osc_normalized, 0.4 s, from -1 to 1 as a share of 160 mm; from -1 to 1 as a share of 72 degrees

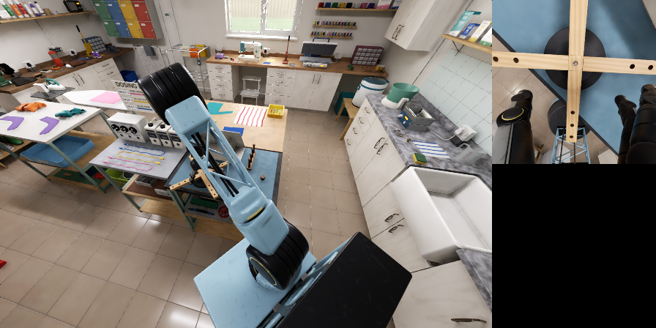R 704 -38 116, 4 -2 -100, -7 -100 2, 152, tips 0 -90 177, 30 119 162, 0 89 179, -30 120 161. Base. Camera 4 155 947, 54 -41 -73, -61 -79 0

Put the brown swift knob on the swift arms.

[-0.039, -0.071, 0.096, -0.001, 0.005, 0.112, -0.95, 0.000, 0.047, 0.002, 0.000, 0.018, -0.016, 0.000, -0.042, 0.001, 0.000, 0.012, -0.008, 0.000, 0.000, 0.000]
